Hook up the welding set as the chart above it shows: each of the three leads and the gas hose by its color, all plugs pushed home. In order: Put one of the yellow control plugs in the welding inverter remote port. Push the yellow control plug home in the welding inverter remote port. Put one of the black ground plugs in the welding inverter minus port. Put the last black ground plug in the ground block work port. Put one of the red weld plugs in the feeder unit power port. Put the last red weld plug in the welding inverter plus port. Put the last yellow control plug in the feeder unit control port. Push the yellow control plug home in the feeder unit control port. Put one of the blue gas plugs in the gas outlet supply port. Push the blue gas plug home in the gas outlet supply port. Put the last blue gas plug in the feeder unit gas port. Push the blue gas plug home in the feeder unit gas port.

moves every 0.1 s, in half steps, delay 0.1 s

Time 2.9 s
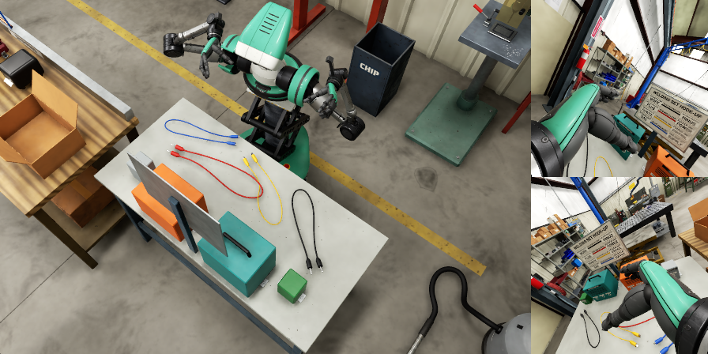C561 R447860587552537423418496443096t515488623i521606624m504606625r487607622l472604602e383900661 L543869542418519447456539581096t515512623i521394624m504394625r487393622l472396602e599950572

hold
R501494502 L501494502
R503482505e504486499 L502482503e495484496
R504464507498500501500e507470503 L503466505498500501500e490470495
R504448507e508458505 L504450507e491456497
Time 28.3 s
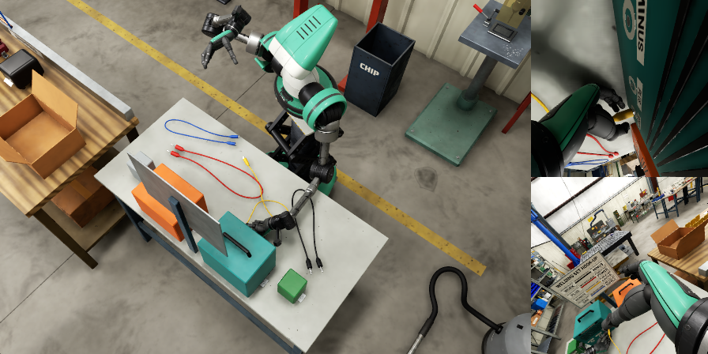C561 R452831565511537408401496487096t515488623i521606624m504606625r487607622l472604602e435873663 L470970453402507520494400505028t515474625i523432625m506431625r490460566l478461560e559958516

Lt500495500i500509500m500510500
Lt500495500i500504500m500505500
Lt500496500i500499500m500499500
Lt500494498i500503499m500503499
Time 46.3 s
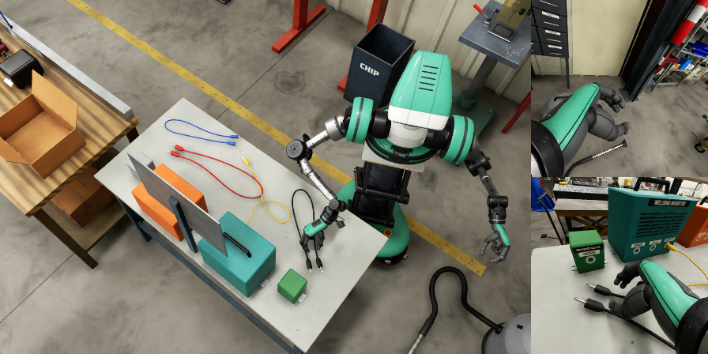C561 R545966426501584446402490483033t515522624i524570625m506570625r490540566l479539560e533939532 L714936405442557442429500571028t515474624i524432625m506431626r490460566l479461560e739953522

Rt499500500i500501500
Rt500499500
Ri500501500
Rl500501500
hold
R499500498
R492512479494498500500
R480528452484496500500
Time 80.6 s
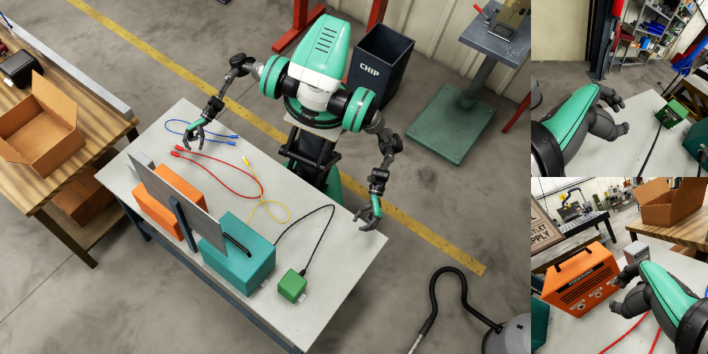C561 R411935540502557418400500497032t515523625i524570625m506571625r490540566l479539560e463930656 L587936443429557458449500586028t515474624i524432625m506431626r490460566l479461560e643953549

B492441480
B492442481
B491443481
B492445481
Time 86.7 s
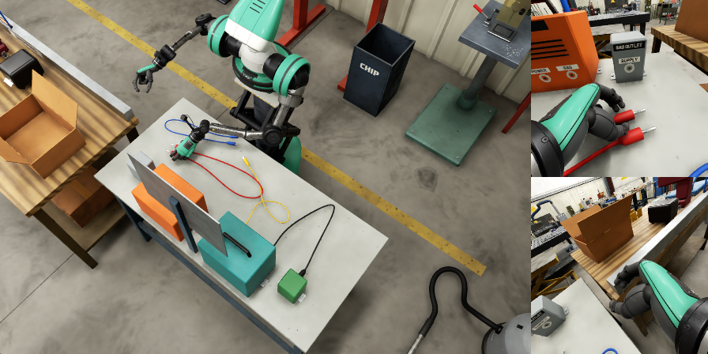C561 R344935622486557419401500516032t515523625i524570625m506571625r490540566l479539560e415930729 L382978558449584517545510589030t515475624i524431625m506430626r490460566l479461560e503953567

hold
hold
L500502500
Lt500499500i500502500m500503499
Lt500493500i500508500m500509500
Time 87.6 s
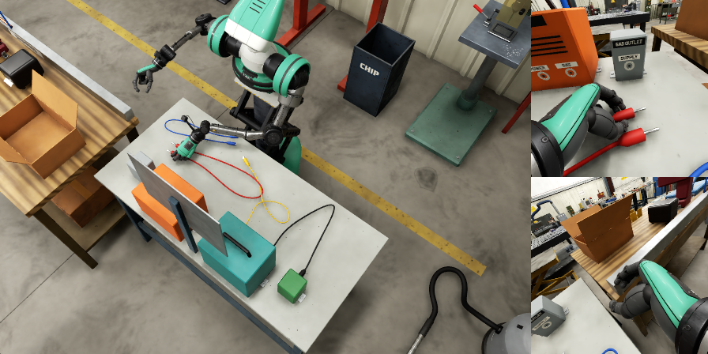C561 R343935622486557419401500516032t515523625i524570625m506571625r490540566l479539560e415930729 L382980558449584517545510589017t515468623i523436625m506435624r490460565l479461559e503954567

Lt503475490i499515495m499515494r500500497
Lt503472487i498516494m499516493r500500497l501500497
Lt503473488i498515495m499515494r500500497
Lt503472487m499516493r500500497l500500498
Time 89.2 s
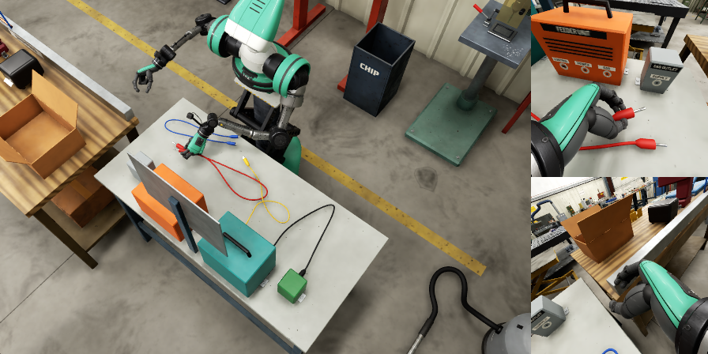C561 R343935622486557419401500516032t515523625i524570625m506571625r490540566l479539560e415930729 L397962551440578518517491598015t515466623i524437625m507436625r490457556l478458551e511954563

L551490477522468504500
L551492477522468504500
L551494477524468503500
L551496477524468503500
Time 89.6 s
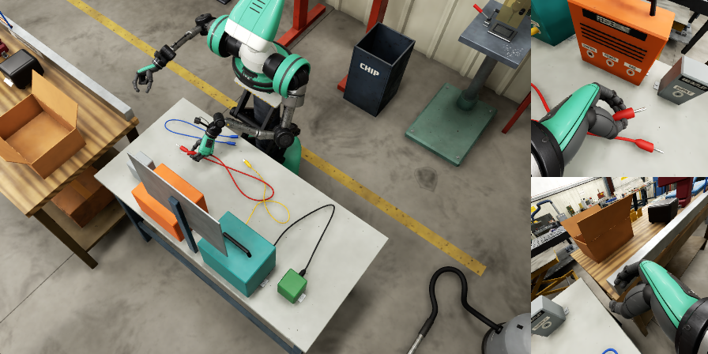C561 R343935622486557419401500516032t515523625i524570625m506571625r490540566l479539560e415930729 L408960546433573516496475597015t515466623i524437625m508436625r489457556l478458551e516957567

L551498477524468503500e519510513
L551498477522468504500
L551500477522468504500
L548502477524468503500t504468485i497516494m498518492
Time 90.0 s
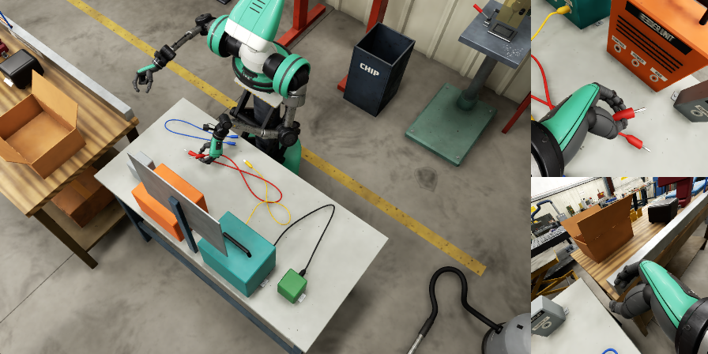C561 R343935622486557419401500516032t515523625i524570625m506571625r490540566l479539560e415930729 L418959541428568512476458588015t515466623i524437625m508436625r489457556l478458551e520960570

L543504473524468503500t504469486m498517492
L535506467525468505500t503476490i498513496m498514494e507502499
L521512458525468505500e504494483
L505516448522468504500i499513495e490490479
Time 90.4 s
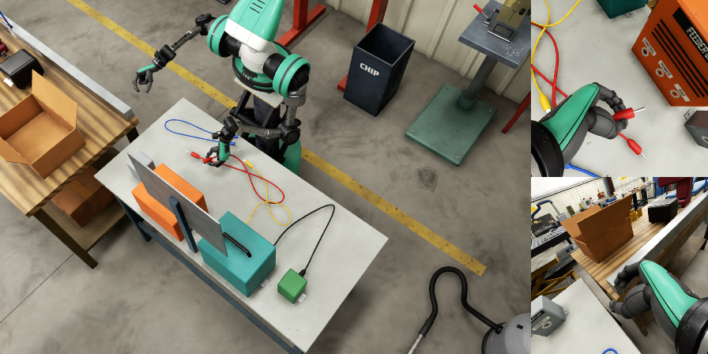C561 R343935622486557419401500516032t515523625i524570625m506571626r490540566l479539560e415930729 L427960536423564507459443572015t515467623i523437625m507436625r489457556l478458551e522961573

L482524439521470503500e477482470
L462526432518474503500e463476463
L455524436514480501500t503471487i498514494m499516492e465470456
L459520446510486502500t504468485i497516494m499518492e469474464
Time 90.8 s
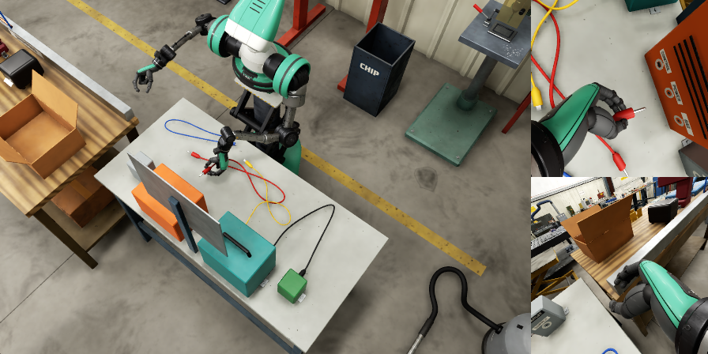C561 R344935622486557419401500516032t515523625i524570625m506571625r490540566l479539560e415930729 L425965524421561500448433553015t515467623i524437625m506436625r489457556l478458551e518958567

L470514462507490502500t505464482i497518493m499520491e476482478
L482510479504494502500
L491502492m498520490
Lt504467484i497516494m497518491
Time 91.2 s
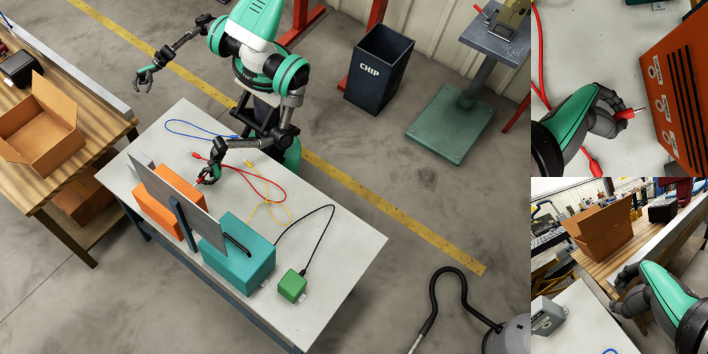C561 R343935622486557419401500516032t515523625i524570625m506571625r490540566l479539560e415930729 L418968515420560497445429544015t515467623i524438624m508436625r489457556l478458551e512954562

Lt503474489i498512496m497515493l500500499
Lt503475490m498514494
hold
L499500498l501500500
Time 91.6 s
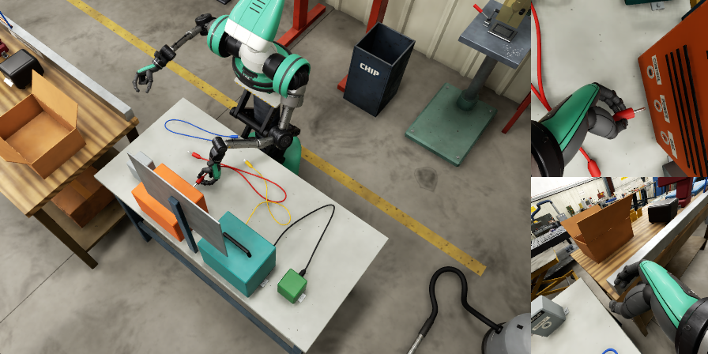C561 R343935622486557419401500516032t515523625i524570625m506571625r490540566l479539560e415930729 L418968515420560497445429544015t515467623i524437625m506437625r489457555l478458550e512954562

L489500494503498497500e491486484
L478500487505498496500e484476472
L476498478t503473488i498513495m500515493e479474473
L478500477502500499500t503474489m500514494
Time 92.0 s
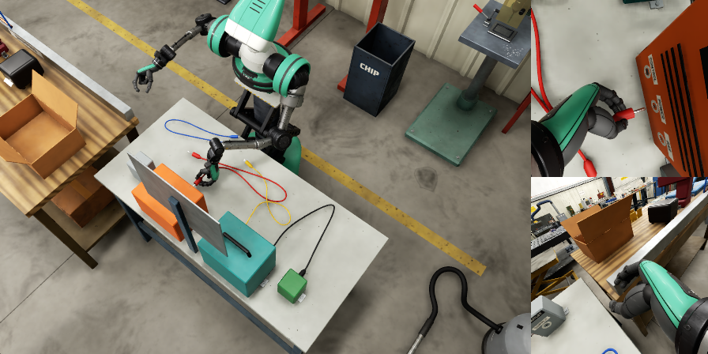C561 R343935622486557419401500516032t515523625i524570625m506571625r490540566l479539560e415930729 L415969513421562497443430542015t515467623i524437625m506437625r489457555l478458550e510951559

L483498480t504471487i498514495m499516493
L487498485t505467484i498516494m498518491
L490498488t503474489i498512496m499514494e491488489
L490498488t503475490e495486485
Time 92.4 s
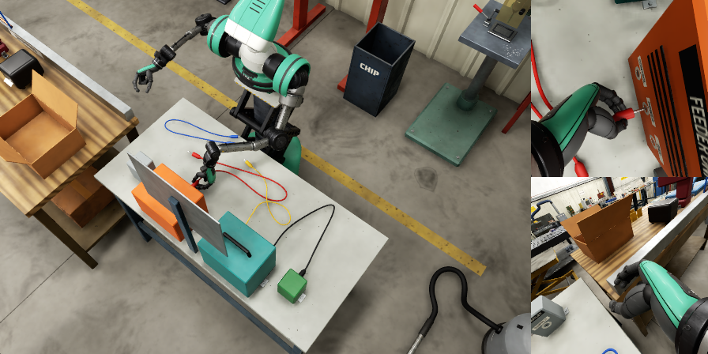C561 R343935622486557419401500516032t515523625i524570625m506571626r490540566l479539560e415930729 L411969509422562498443430542015t515467623i524438625m505437625r489457555l478458550e507948557

L491498487
L491498487
L490498488
L487496488t504473488i499513495m499515493
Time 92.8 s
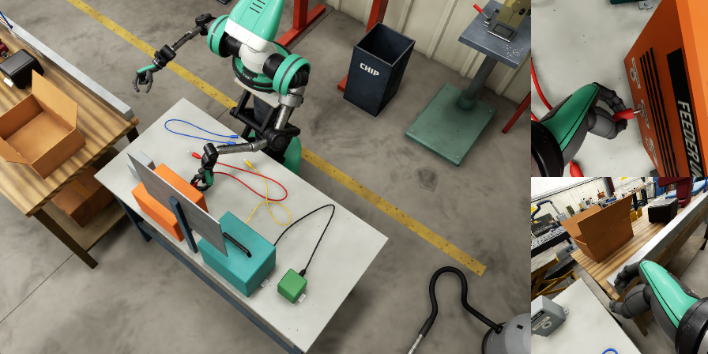C561 R344935622486557419401500516032t515523625i524570625m506571625r490540566l479539560e415930729 L409969507422562498443430542015t514467623i523437625m506436625r489457555l478458550e505946555

L485498486t505469486i498515494m499517492
L485496486t506466483i498517493m499519491
L484496485t507464481i497518493m500519490
L483496483
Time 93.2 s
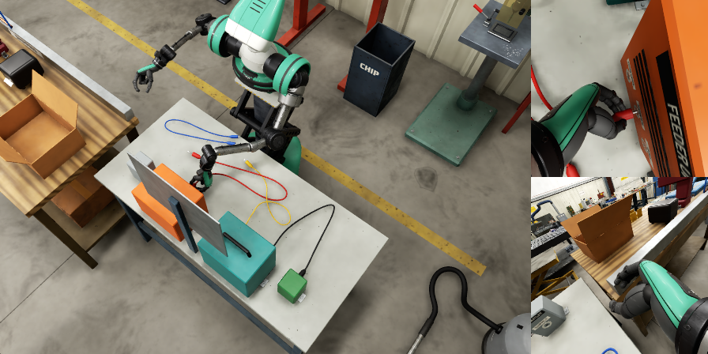C561 R344935622486557419401500516032t515523625i524570625m506571625r490540566l479539560e415930729 L408969505422563498442430542014t512466623i523438624m504436625r489457555l478458550e503944554

L479498481t509465482
L479498481
L483496486
hold
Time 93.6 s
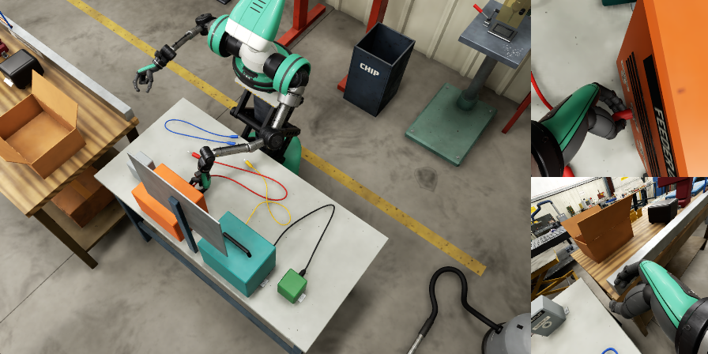C561 R344935622486557419401500516032t515523625i524570625m506571625r490540566l479539560e415930729 L406969503422563498442430542014t511466623i522438624m505436625r489457555l478458550e501942553

Lt508465482m500520491
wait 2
L492498497
L496498498
L498500501
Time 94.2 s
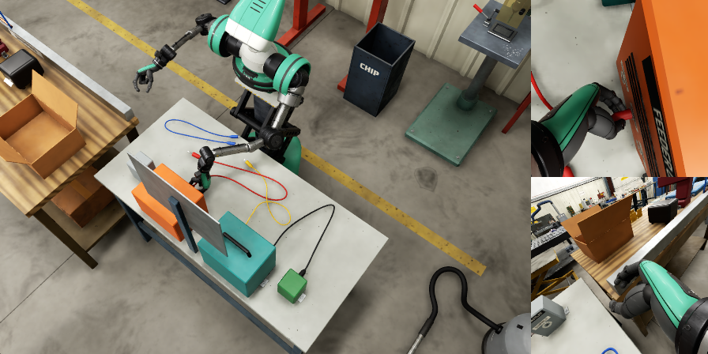C561 R344935622486557419401500516032t515523625i524570625m506571625r490540566l479539560e415930729 L406969503422563498442430542014t511465623i522437624m504435625r489457555l478458550e501942553

L500500503t506473488i499514495m501515493
L500500503t502490497i500505499m501505498
Lt499500500i500499500m500499500
Lt499501500i499499500m499499500
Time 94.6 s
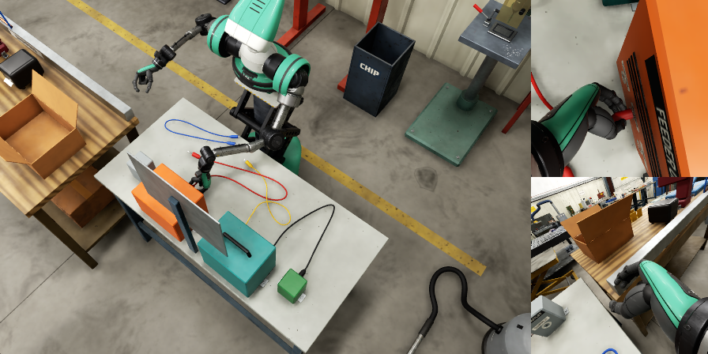C561 R343935622486557419401500516032t515523625i524570625m506571625r490540566l479539560e415930729 L406969503422562497443430542015t512466623i523437625m505435625r489457555l478458550e502943554

Lt499501500i499499500m499499500
Lt499502500i499498500m499498500
Lt500507500i500494500m500495500r500501501l500501501
Lt502509500i501492500m501495500r501503503l501503503
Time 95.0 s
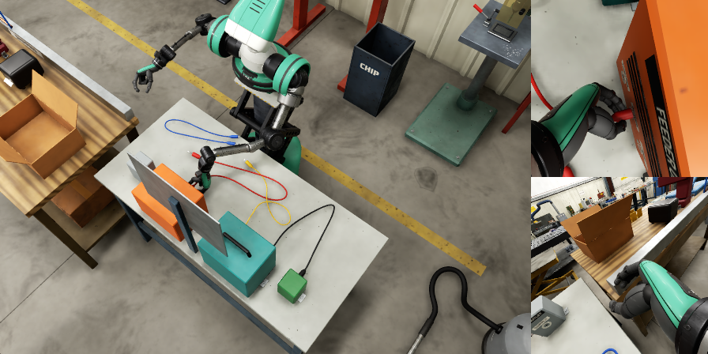C561 R343935622486557419401500516032t515523625i524570625m506571626r490540566l479539560e415930729 L406969503422562497443430542020t511468623i522434625m504433626r489457555l478458550e502943554

Lt503507501m502497500r500502506l500501504
Lt503503501i501499501m502501500r500501504l501502504
Li501503501r500499505l501501505
Li501503500m501501500r500501505
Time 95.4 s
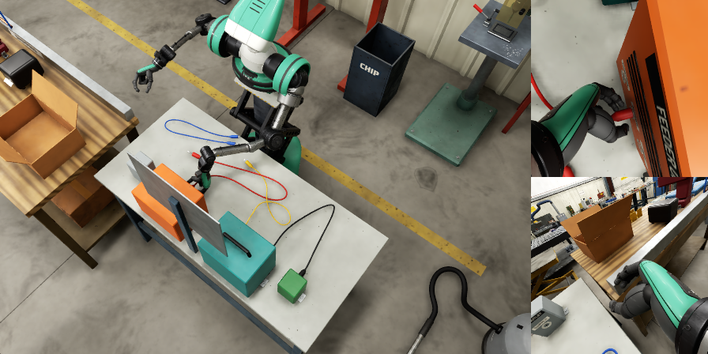C561 R343935622486557419401500516032t515523625i524570625m506571626r490540566l479539560e415930729 L406969503422562498443430542034t514477624i523427625m505429626r490459561l478460554e502943554

Ll500499503
Lr500500502l500500502
Lr500500501
L503498500
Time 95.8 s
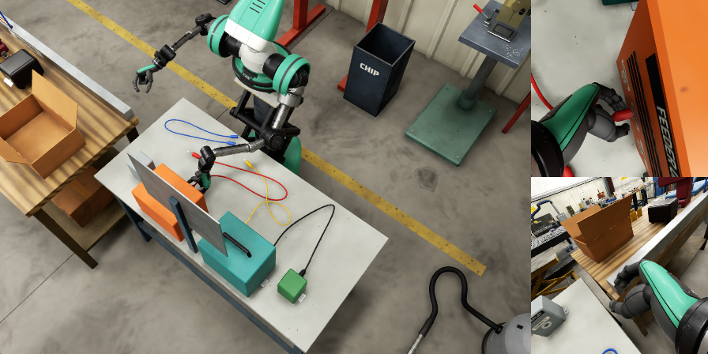C561 R343935622486557419401500516032t515523625i524570625m506571625r490540566l479539560e415930729 L406969503422562498443430542032t514477624i524430625m506430625r490459566l478461559e502943554

L511488498
L523478496
L533466495
L541460502
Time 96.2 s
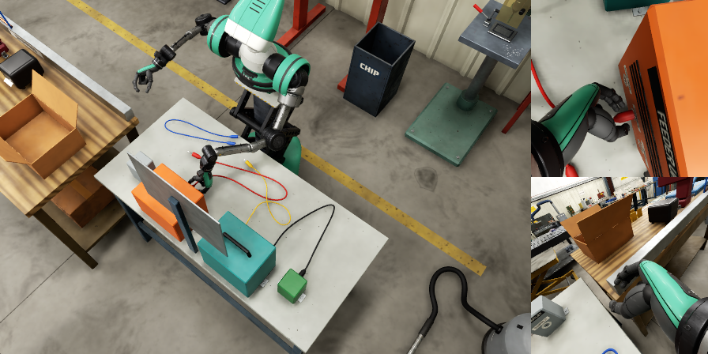C561 R343935622486557419401500516032t515523625i524570625m506571625r490540566l479539560e415930729 L409966503422562497443430542032t514477624i524430625m506430625r490460566l479461559e503943553

L550452521500502500500e539508490
L552450542497506500500
L543460556489516499500
L527474556480526499500
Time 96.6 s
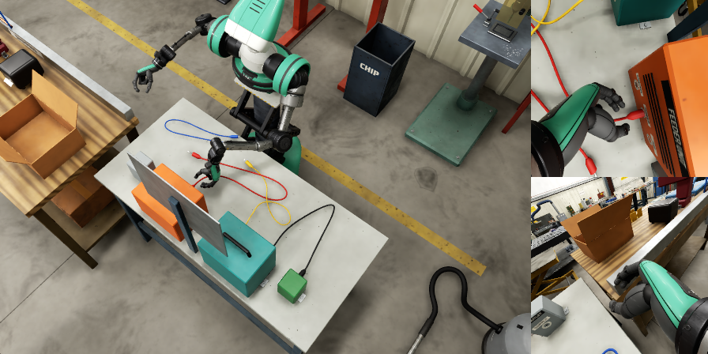C561 R343935622486557419401500516032t515523625i524570625m506571626r490540566l479539560e415930729 L419956508421562498444430545032t515477624i524430625m506430625r490460566l479461559e511945552

L512488553476534497500
L504494547475534498500
L500498543476534500500
L499500538476534500500t501499500m500501500
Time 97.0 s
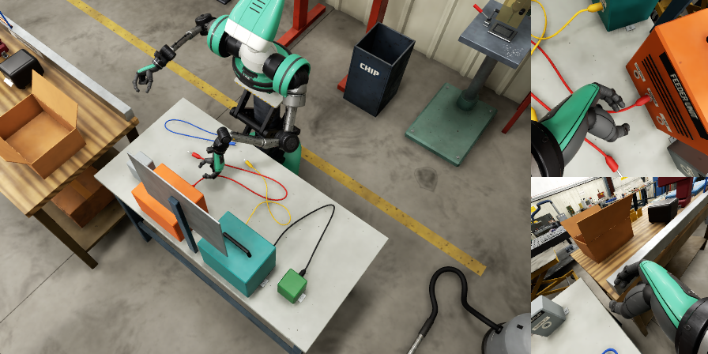C561 R343935622486557419401500516032t515523625i524570625m506571625r490540566l479539560e415930729 L422954518423563505456441567032t514477624i524430625m506430625r490460566l479461559e519948553

L497502539477534498500
L497502539475532498500t500499500
L497506539475532498500e534496494
L498508541476534500500
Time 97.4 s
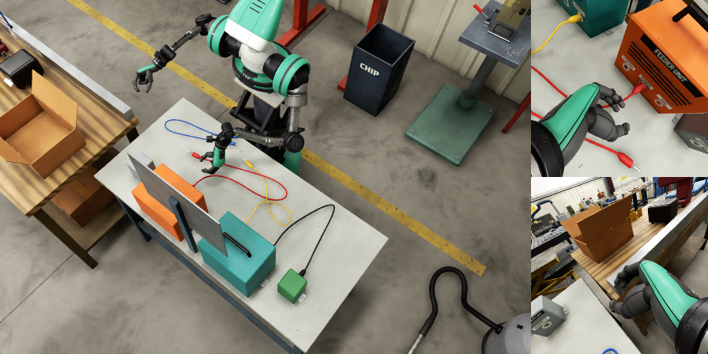C561 R343935622486557419401500516032t515523625i524570625m506571625r490540566l479539560e415930729 L421954527425566511473455585031t515476624i524430625m506431625r490460566l479461559e525949553

L499508538476534500500
L499512538476532500500i500501500
L497512539476532500500
L496512541476532500500
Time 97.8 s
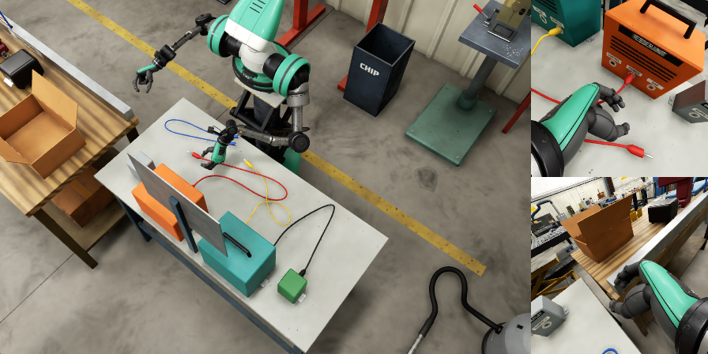C561 R344935622486557419401500516032t515523625i524570625m506571625r490540566l479539560e415930729 L421957535429569517494470595030t515476624i524430625m506431625r490460566l479461559e532948552

L497514539476534497500
L497516539476534497500
L498516541476532500500
L498518541476532500500
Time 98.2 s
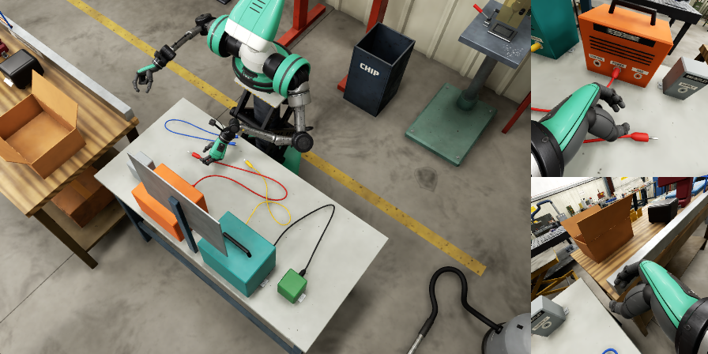C561 R343935622486557419401500516032t515523625i524570625m506571625r490540566l479539560e415930729 L420960543435573521516487598030t515476624i524431625m506431625r490460566l479461559e537948552

L499518538476532500500e522490492
L497518539476532500500e518488490
L497516537479530500500
L499514530482526500500
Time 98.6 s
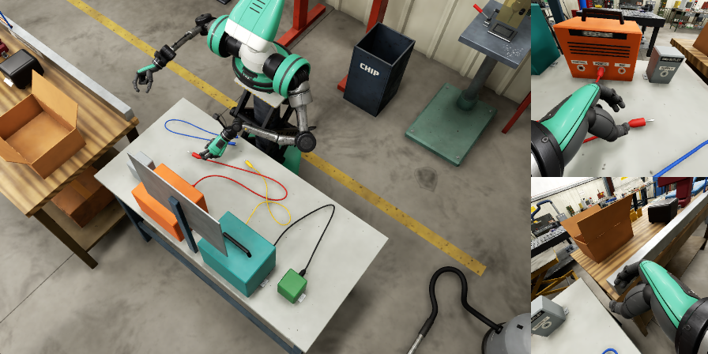C561 R343935622486557419401500516032t515523625i524570625m506571625r490540566l479539560e415930729 L420964552440577522538504592030t515476624i524431625m506431625r490460566l479461559e541946551

L499510520487518500500
L500506513492510499500
L500502506497504500500
hold
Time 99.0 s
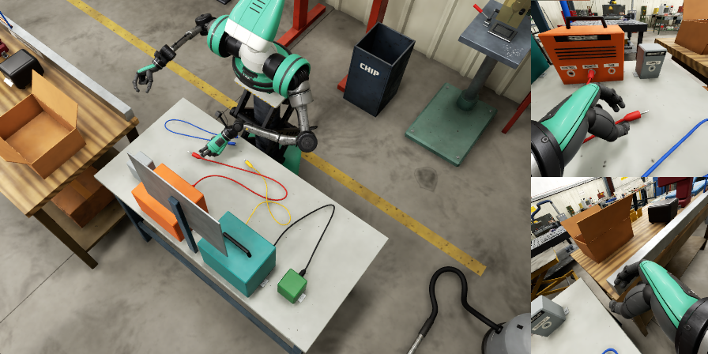C561 R343935622486557419401500516032t515523625i524570625m506571625r490540566l479539560e415930729 L420965556443579521548511587030t515476624i524431625m506431625r490460566l479461559e542945551

hold
hold
L470518499499500496500
L443536499496498493500
L441548499496498493500
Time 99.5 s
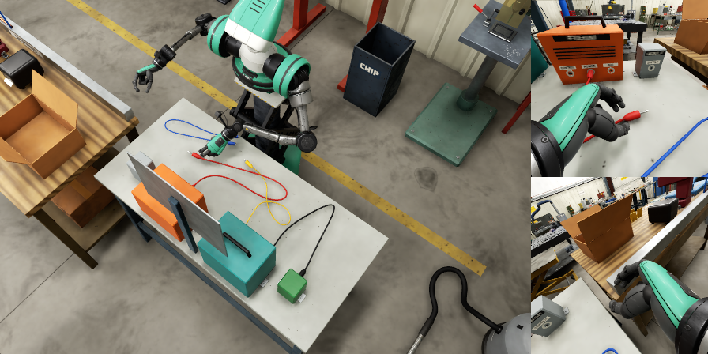C561 R344935622486557419401500516032t515523625i524570625m506571626r490540566l479539560e415930729 L418967555443580522548511587030t515476624i524431625m506431625r490460566l479461559e541946551

L459552498498498494500
L480548499
L494540500
L501524502
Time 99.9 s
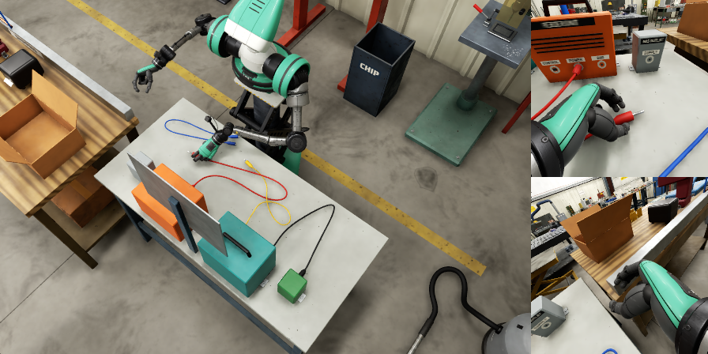C561 R343935622486557419401500516032t515523625i524570625m506571626r490540566l479539560e415930729 L409977555447582520548510587030t515476624i524431625m506431625r490460566l479461559e531950554

hold
hold
hold
Lt500495500i500505500m500505500
L500502500t500491500i500510500
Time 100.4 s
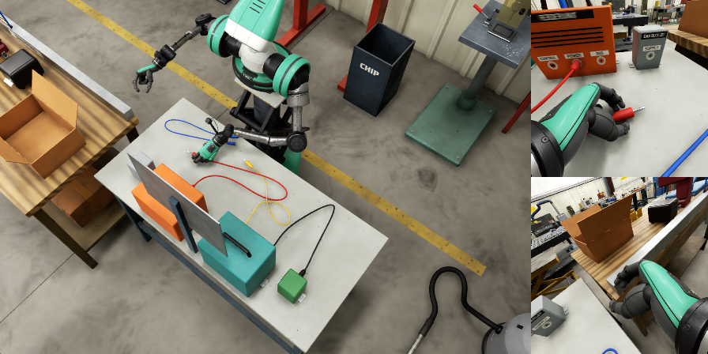C561 R344935622486557419401500516032t515523625i524570625m506571625r490540566l479539560e415930729 L409980555446582520548510587029t515475624i524431625m506431625r490460566l479461559e531951555

Lt500496500i500505500m500506500
Lt500496500i500505500m500506500
Lt500502500i499500500m500506500
Lt500492498i499505499m499503499
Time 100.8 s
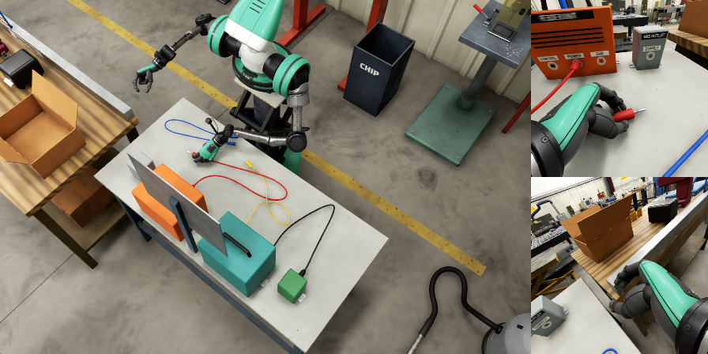C561 R343935622486557419401500516032t515523625i524570625m506571626r490540566l479539560e415930729 L409980555446582519548511587019t515470625i524437626m507436626r490460566l479461559e531951555

Lt502476491i498512496m499510495r500500498l500499498
Lt505462482i497519492m499516491r500500497l501500497
Lt506460480i497521491m499519490r500500497l501499497
Li496522490m498520490r500500497l501499497
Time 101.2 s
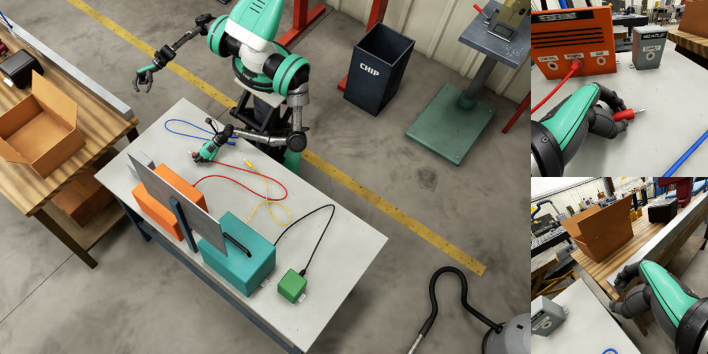C561 R343935622486557419401500516032t515523625i524570625m506571625r490540566l479539560e415930729 L409980555446582519548511587015t515468624i524438626m507437625r490460564l479461558e531951555

Lt505465483i496520492m498518492r500500497
Lt506463481i496521491m499519491r500500497l500500498
Lt505464482i499521491m501517492r500500497l500500498
Lt504466484i498519492m500515493l500500498
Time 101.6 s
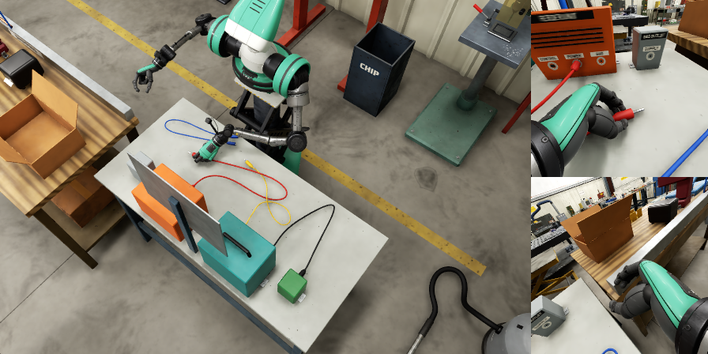C561 R343935622486557419401500516032t515523625i524570625m506571626r490540566l479539560e415930729 L409980555446582519548511587014t515468624i522438625m505438625r490460561l479460554e531951555

Lt504467485i498518493r500499497l500499498
Lt503469487i497517494m499514494
Lt503470487i498516494m499513494l500499499
L503496497500498500500t503472489i497515495m499512495r500499499l500499499e502494493
